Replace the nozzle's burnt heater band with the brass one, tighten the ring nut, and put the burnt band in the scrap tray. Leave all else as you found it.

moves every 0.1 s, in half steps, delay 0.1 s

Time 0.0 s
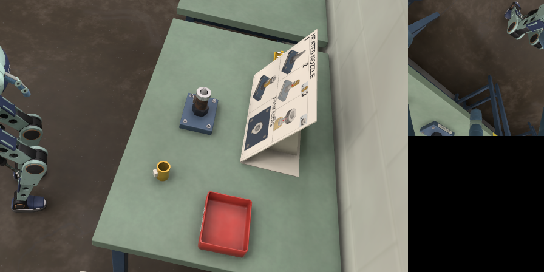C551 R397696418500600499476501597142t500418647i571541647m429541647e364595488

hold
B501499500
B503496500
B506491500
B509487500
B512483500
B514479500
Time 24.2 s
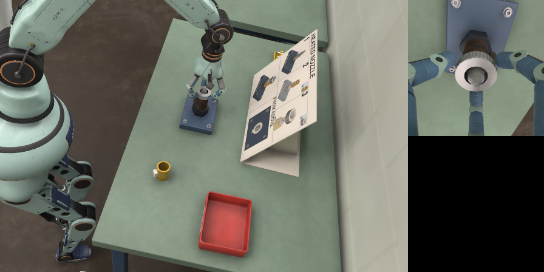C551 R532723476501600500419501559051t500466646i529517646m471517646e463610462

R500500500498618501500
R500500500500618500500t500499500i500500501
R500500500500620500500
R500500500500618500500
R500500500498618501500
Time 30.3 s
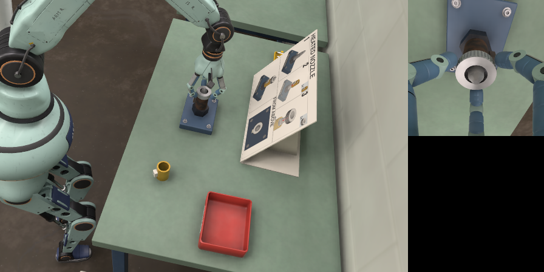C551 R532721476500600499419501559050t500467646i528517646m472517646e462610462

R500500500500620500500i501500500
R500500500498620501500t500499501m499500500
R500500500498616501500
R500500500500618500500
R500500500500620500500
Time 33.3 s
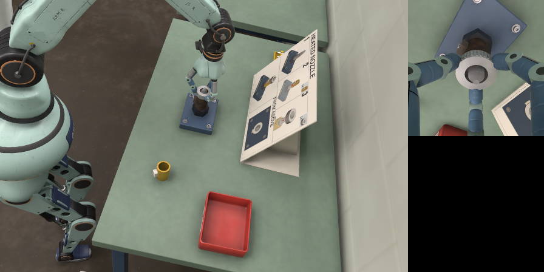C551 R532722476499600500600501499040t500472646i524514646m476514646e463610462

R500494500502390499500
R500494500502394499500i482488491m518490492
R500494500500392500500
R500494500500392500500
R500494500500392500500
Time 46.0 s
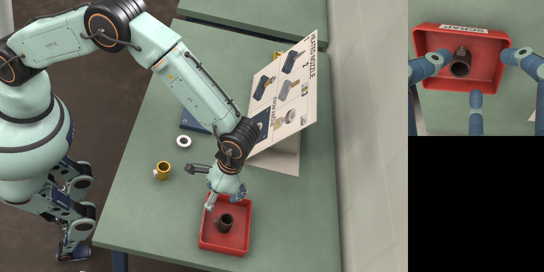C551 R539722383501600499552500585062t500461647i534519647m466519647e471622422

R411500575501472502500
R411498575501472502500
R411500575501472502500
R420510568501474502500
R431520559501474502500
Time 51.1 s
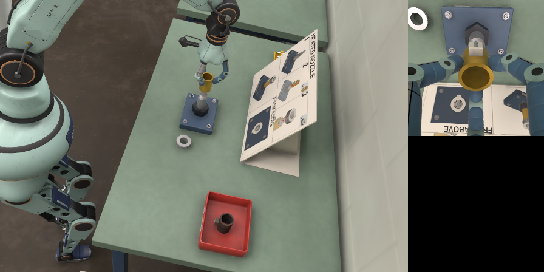C551 R532708476499600499563501578032t500476646i521512646m480512645e457606461

R500538500
R500538500t500517492i478486487
R500538500m520489490
R498540501
R498544499
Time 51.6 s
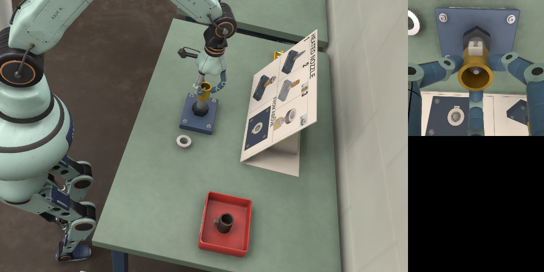C551 R532719476499600499563501578032t500475646i521511646m480512645e462610462

R499544498
R500534500
R500522500
R499510498
hold
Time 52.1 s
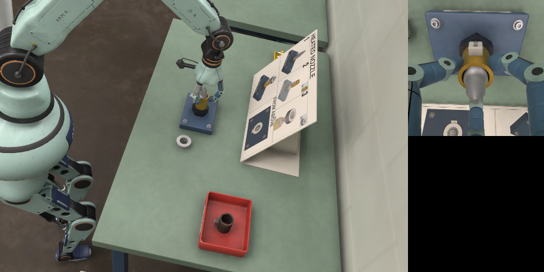C551 R532729476499600499563501578032t500476646i521511646m480512645e466613463

Rt500518492i477486486m520487488
hold
R499504498t500514494i482489490m516490492
Rt500505499i493496498m506497498
R500502500t500499500i501500500m499501500
Rt500497500i502501500m497501500
R500498500t500495500i504502500m496502500
R500482500t500485500i513508500m486507500
R499460498t500487500i513508500m488507501
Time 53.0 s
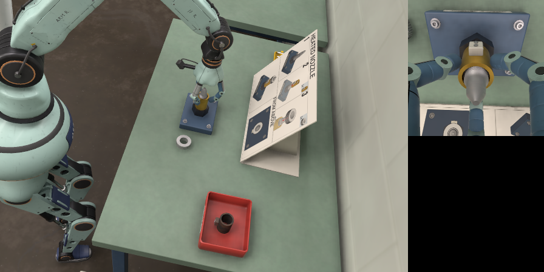C551 R532728476499600499563501578040t500471646i524514646m477514646e466613463

R499436498500492500500t500491500i509506500
R498420494500480500500i503502500
R489434470500464500500
R477458442500452500500
R467486414500446500500
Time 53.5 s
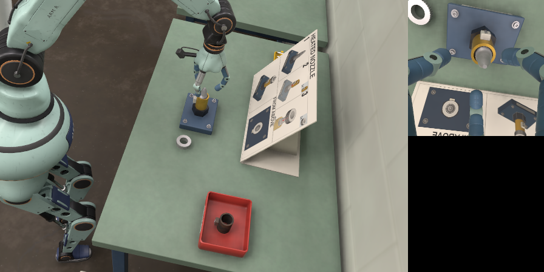C551 R531712471500600499546501589064t500460646i535520646m466520647e458607460

R461514399501446502500
R462546401501444502500
R468574416500442500500
R477592442500444500500
R486594466498446499500
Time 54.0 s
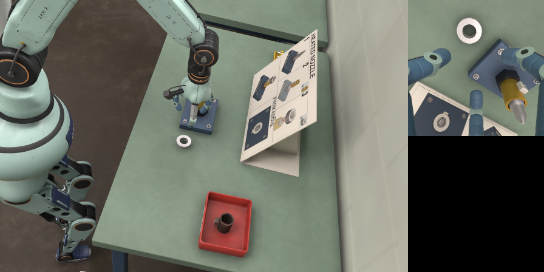C551 R521722447500600500495500600064t500460646i535520646m466520647e454604452

R494574485498458499500
R497546497500472500500
R498522501500486500500
hold
hold
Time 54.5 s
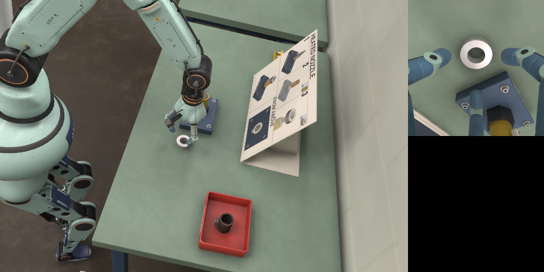C551 R520737444500600500467500594064t500460646i535520646m466520647e463610450

hold
R500508500
R500518500t500503500i497498500m502498500
R500528500t500506499i492496498m508495498
R499534498t500503500i498499500m502498500
R498536499t500508498i489494497m511494497
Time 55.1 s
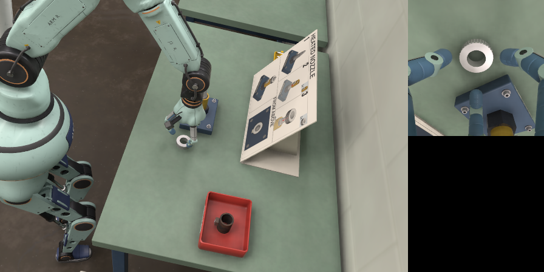C551 R520740444500600500467500595059t500462646i532519646m468519646e465611450

R500532500t500503501i498499501m502499501
R500522500t500505501i498498501m503499501
R500514500i499499502m501499502
Rt500504501m503498501
Rt500504500i496498500m503498500
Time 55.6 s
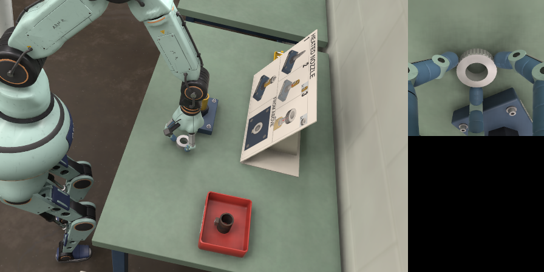C551 R520747444500600500467500595046t500469646i527516646m473516647e469615449

Rt500507498i491495497m510495497
Rt500513495i483491493m518490492
R500498500i484491492
R500484500t500510496i486492494m515491493
R500466500500496500500i487493494m514492494
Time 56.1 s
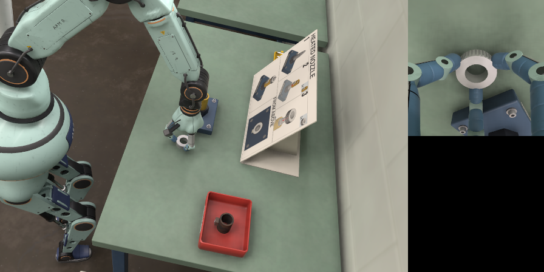C551 R520747444500600500467500595040t500472646i525514646m475514646e469615449

R501438502500478500500
R503414503500460500500
R505398509500444500500t500511496i485493494m516492493
R508394521500434500500t500512495i484492493m517491492
R515398539500428500500
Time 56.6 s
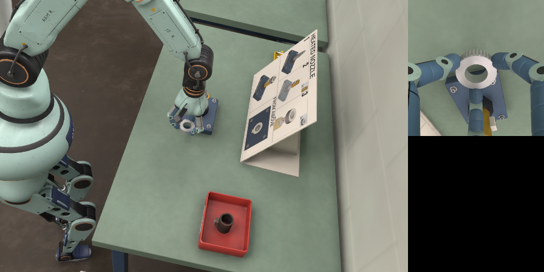C551 R521726446501600499438501578040t500472646i525514646m476514646e459606450

R522410556501428502500i483492493
R532438576501428502500t500512495i482491492m518490492
R539466593502428499500t500513495i481491492m519489491
R537490594502436499500t500514494i481491491
R532504584500444500500i480491491
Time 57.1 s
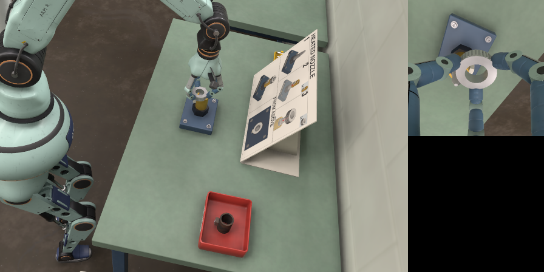C551 R528709465501600500402501522040t500473646i525514646m476514646e452603456

R522514556500466500500
R513516532502486499500i480490491m520489490
R505510511502496499500m521488490
hold
R500500500
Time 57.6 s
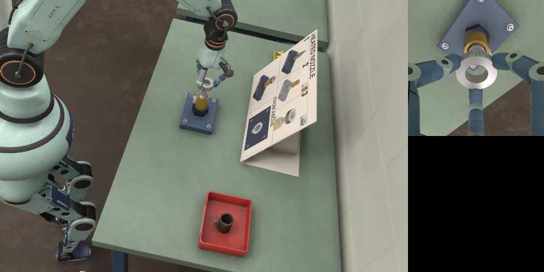C551 R532712476501600500400501500040t500473646i525514646m476514646e458607461

hold
R500502500
R500510500
R498518501
R498524501
R500526500
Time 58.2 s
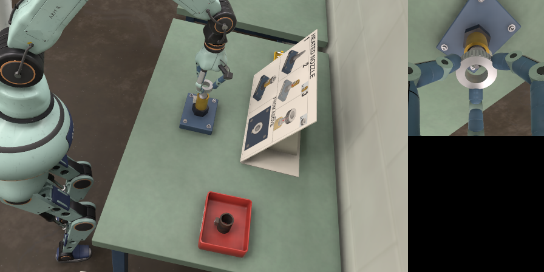C551 R532715476501600500400501500040t500473646i525514646m476514646e459608461

R499526498
R499524498
R500520500
R500514500500502500500
R500506500500514500500
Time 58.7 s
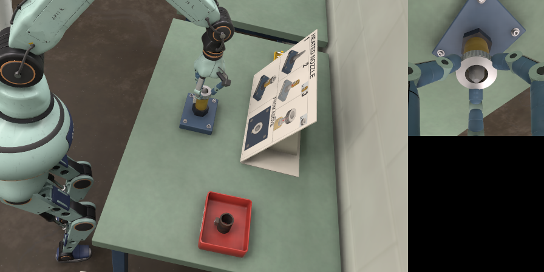C551 R532721476501600500400501500040t500473645i524514646m475514646e462610462

R499504498500532500500t500514494i479490490m522488489
R499504498500552500500
R499502498500572500500t500515494i478490490
R499502498500592500500m523488489
R499504498498608501500m523487488
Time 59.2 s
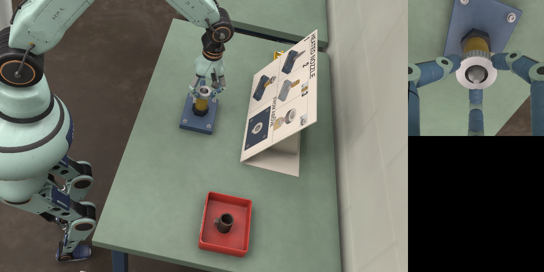C551 R532721476501600500410501544039t500473645i524514645m476514646e462610462

R499504498498616501500
R499502498498618501500
R499502498500622500500
R499504498500620500500
R498502499498620501500
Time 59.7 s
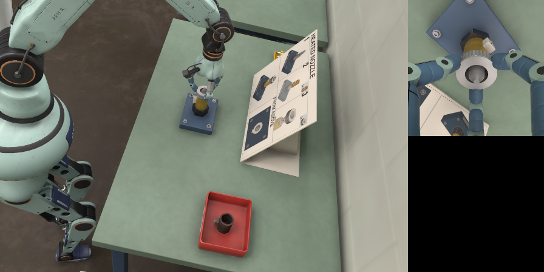C551 R532721476500600500497500600039t500473645i525514645m476514646e462610462

R498502499498620501500
R498504501498622501500
R498502501500622500500t500516494i477490489
R500502500500620500500
R500504500501620502500
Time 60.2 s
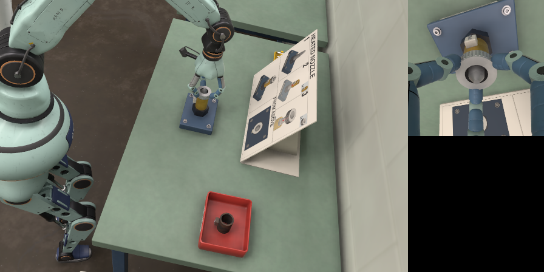C551 R532721476500600500588500547039t500473645i524514645m476514646e462610462

R498502501501620502500
R498502501498618501500
R500504500498620501500
R500502500500618500500t500515494i478491490m522488489
R500502500500620500500
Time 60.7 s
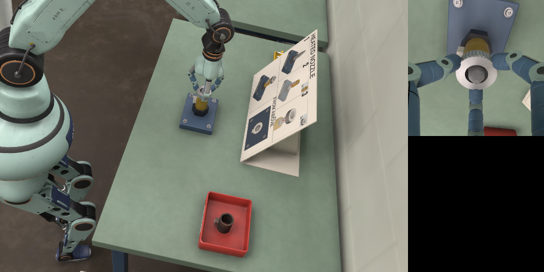C551 R532722476500600500581500441039t500473646i524514645m476514646e463610462

R500504500498620501500
R500504500498620501500
R500502500500618500500
R500502500500620500500
R500504500500616500500
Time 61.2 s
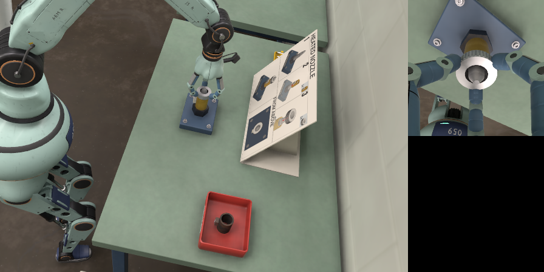C551 R532722476501600501482501402039t500473646i524514645m476514646e462610462

R500504500500612500500
R502502499500602500500
R502502499498582501500
R500504500499560502500t500511496i483493494m517491493
R500504500500532500500t500504499i494497498m506497498
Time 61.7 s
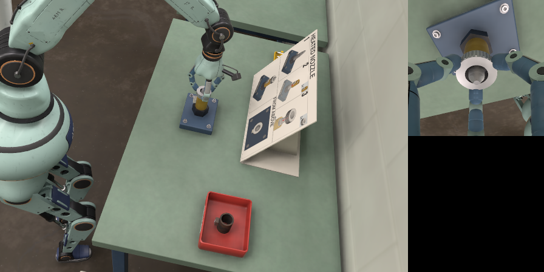C551 R532722476501600500411501454039t500473646i524514645m475514646e462610462

R499504498500508500500t500499500i501500500m499500500
R498506499500496500500t500497500i503501500m498501500
R498506499500490500500t500496500i503502500m497502500
R500504500500476500500
R500500500500456500500i501501500
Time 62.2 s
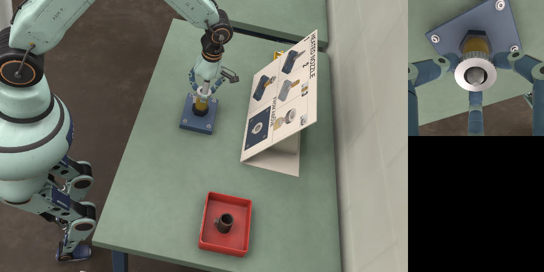C551 R532723476501600500410501457047t500469646i527515646m472516646e462610462

R500500500500430500500t500499500i501501500m499501500
R500500500500408500500t500498500m499501500
R500500500502394501500i501501500
R500500500502386501500t500498501i501501501
R500500500500382500500
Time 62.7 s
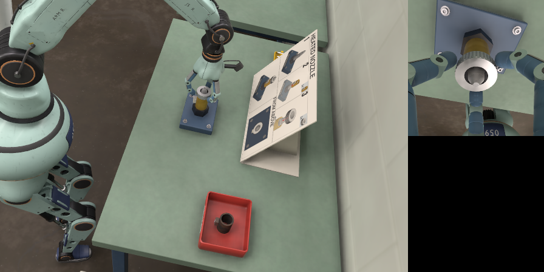C551 R532723476500600501467501406051t500467646i529517646m471517646e463610462

R500500500500382500500
R500500500502380499500
R500500500502380499500
R499500498500384500500
R500500500500384500500
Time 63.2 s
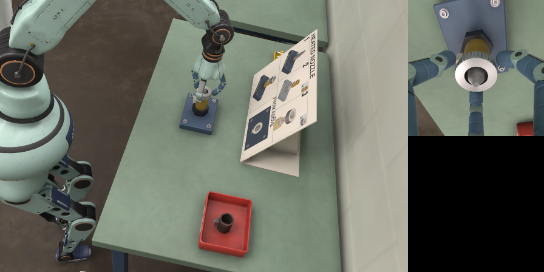C551 R532723476500600501570500429052t500466647i529517647m471517646e463610462

R500500500501380502500
R500500500501384502500
R502500499502382499500
R500500500502380499500
R500500500500382500500
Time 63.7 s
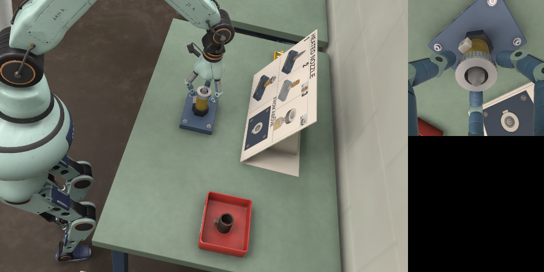C551 R532722476499600500595500531052t500466647i529517647m471517646e463611462

R500500500500380500500
R501500502500384500500
R500500500500384500500
R500500500502382501500
R500500500502382501500
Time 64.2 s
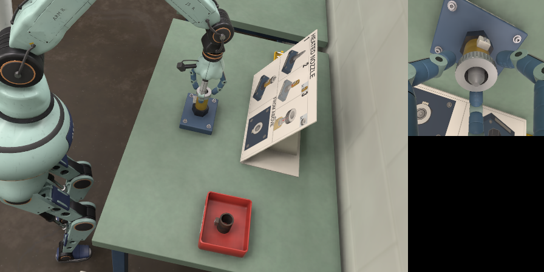C551 R532722476500600499514501599052t500466647i529517647m471517646e463610462

R500500500500390500500
R500500500499398498500t500506500i496497500m504498500
R500500500500418500500
R498500501500442500500t500506500i496497500m504498500
R500500500500468500500i497498500m503498500
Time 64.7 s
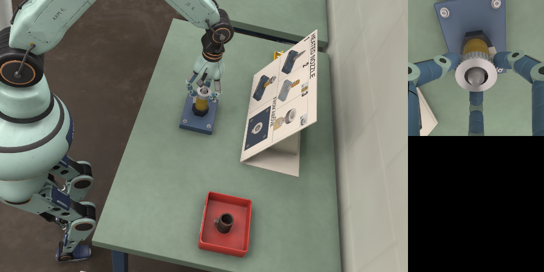C551 R532722476500600499431501572045t500471647i526515647m473516646e463610462

Rt500508497i490494496m510494497
Rt500516493i481489491m519489491
Rt500518492i479488489m521488489
R500500500500504500500t500514494i484490492m517490492
R500498500500520500500t500513495i485491493m516490493
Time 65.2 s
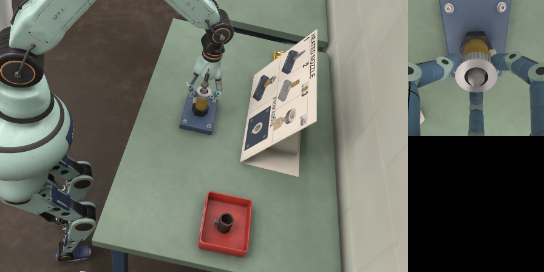C551 R532723476500600499425501566040t500473646i524514646m475515646e463610462

R500498500500542500500
R500498500500570500500t500514495i483491493m516489493
R500498500500594500500
R500498500500606500500
R500498500498614501500
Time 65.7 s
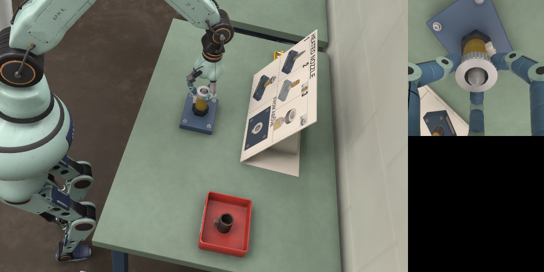C551 R532723476500600499475501597040t500473646i524513646m476515646e463610462

R500498500498618501500
R500498500500620500500t500513495i484492493m515489493
R500500500499622498500
R500500500498618501500
R500498500498620501500m514489493
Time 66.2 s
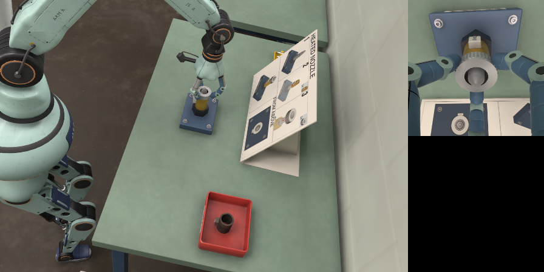C551 R532723476500600500576501565040t500473646i524513646m476515646e463611462

R502498499500618500500
R500498500500620500500
R499498498500620500500
R499500498498618501500
R499498498498620501500
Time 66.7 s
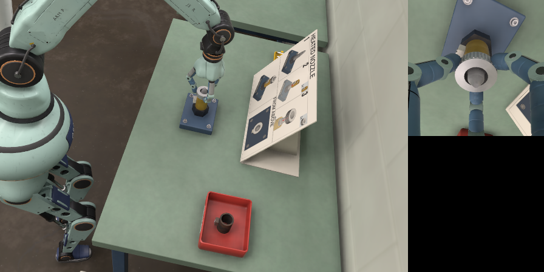C551 R532723476499600501592501460040t500472646i524513646m475515646e463611462

R499498498498618501500
R499498498498616501500
R499498498500616500500
R499498498500620500500m515488493
R498498499498622501500
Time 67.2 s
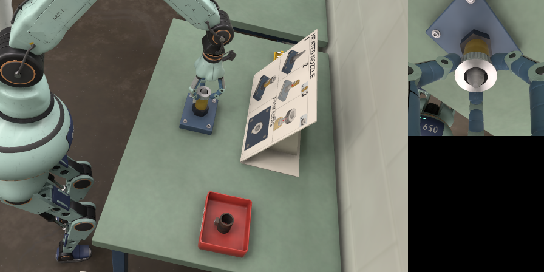C551 R532723476500600501504501400040t500472646i524513646m475515646e463611462

R498498501498618501500
R498498501498612501500t500515494i483493493
R498498501498602501500
R498498501500582500500
R498498501500560500500t500511496i488494495m512491495
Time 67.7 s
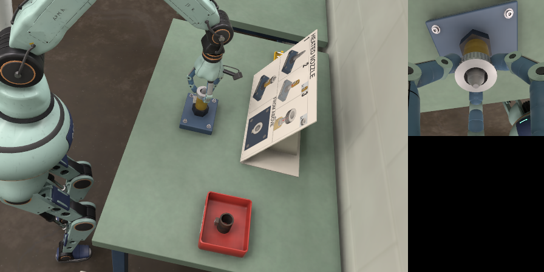C551 R532723476501600500417501444040t500472646i524514646m475514646e463610462

R498498501500530500500t500504499i496498499m504497499
Rt500499500i501500500m499501500
R500498500500496500500t500497500i503502500m497501500
R500500500500490500500t500496500i503502500m496502500
R500500500500476500500
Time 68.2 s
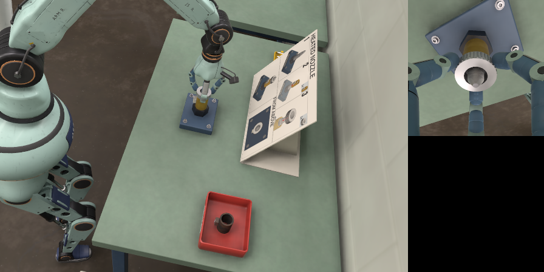C551 R532723476501600500409501460045t500470647i526515646m473516646e463610462

R500500500500456500500t500497500i502501500m499501500
R500500500500430500500i502501500m499500500
R500500500500410500500i502502500
R500500500500396500500t500499500m499500500
R500500500500386500500
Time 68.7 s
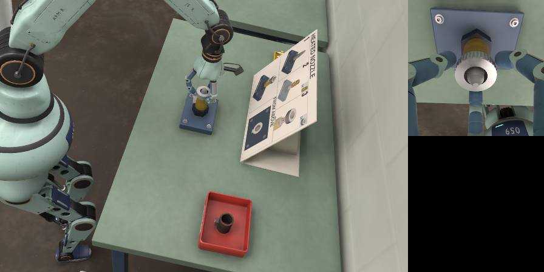C551 R532723476501600500448501415051t500466647i529517646m471516646e463610462

R500500500502384501500m500501500
R500500500502380501500
R500500500500380500500
R500500500500384500500
R500500500502384499500
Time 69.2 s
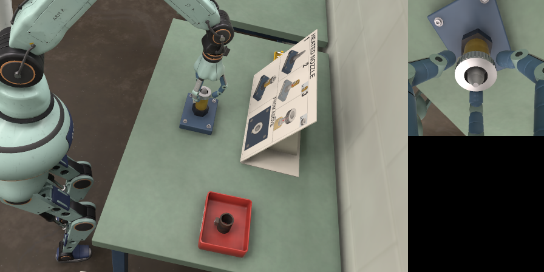C551 R532723476500600500553500415053t500466647i530517646m471517646e463611462

R500500500502384499500
R500500500500380500500
R500500500500380500500
R500500500500380500500
R500500500500384500500
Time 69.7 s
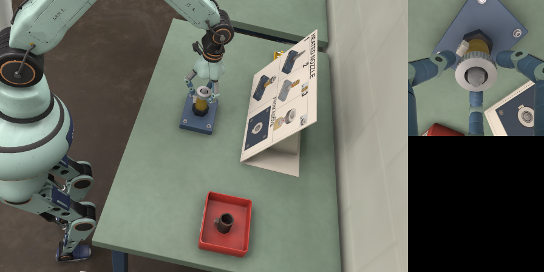C551 R532723476500600500600500510053t500466647i530517646m471517646e463611462

R500500500501382502500
R500500500501382502500
R500500500502384499500
R500500500502380499500
R500500500500382500500
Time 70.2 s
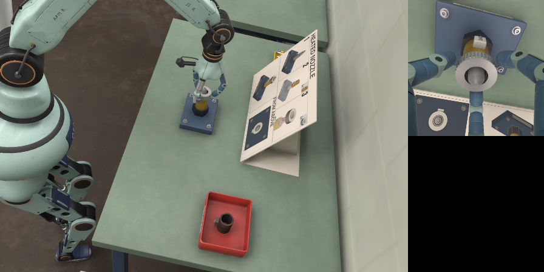C551 R532723476500600500536500593053t500466647i530517646m471517646e463611462

R500500500500382500500
R500500500500392500500
R500500500500398500500t500505500i497498500m504497500
R500500500500420500500
R500500500500440500500t500505500
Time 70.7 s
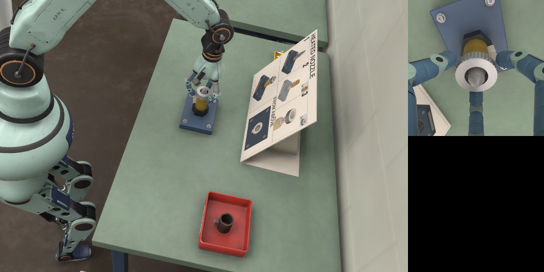C551 R532723476500600499439501579049t500468647i528517646m472516646e463610462

R500500500500468500500t500504500i497498500m504498500
Rt500501500i497498501m500501500
Rt500509497i490494497m511494496
Rt500518493i480488491m522488490
R498500501500504500500t500521491i477487488m526485487
R498500501500520500500t500518492i480488489m523487488
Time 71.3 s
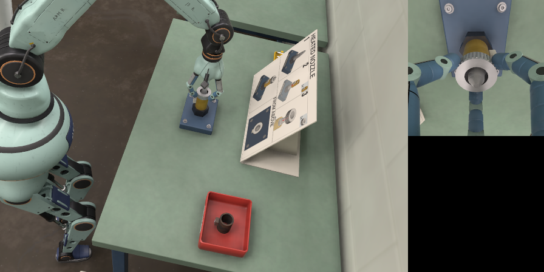C551 R532723476501600499425501566041t500472646i524514646m475514646e463610462

R500500500500542500500t500516493i482490491m520488490
R500498500500570500500t500515494i483491492m518488491
R498498501500592500500i483492492
R500500500500608500500
R500500500500614500500
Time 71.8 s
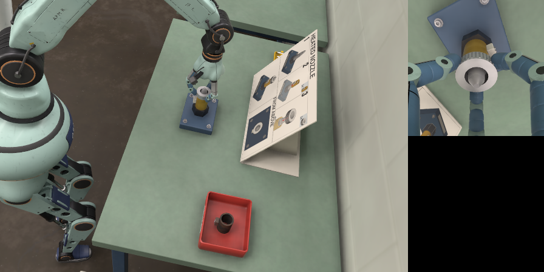C551 R532723476500600499465501594040t500472646i524513646m476515646e463611462

R500498500500616500500
R500498500498620501500t500516494i481491492m518487491
R500500500498620501500
R500500500500618500500
R500500500500618500500
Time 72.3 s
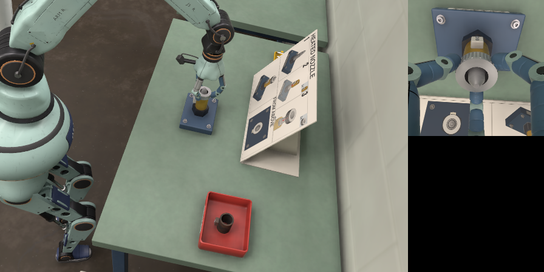C551 R532723476499600499568501573040t500472646i525514646m476515646e463611462

R500500500500618500500
R502500499498620501500t500515494m517486491
R502498499498618501500
R500500500500620500500
R499500498500620500500
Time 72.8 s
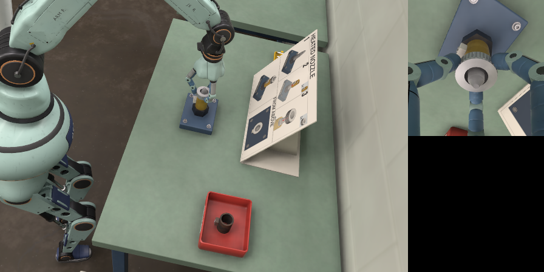C551 R532723476499600500596501471040t500472646i524514646m476514646e463611462

R499498498498622501500
R499500498498620501500
R499500498498620501500
R499498498500620500500
R499500498500618500500
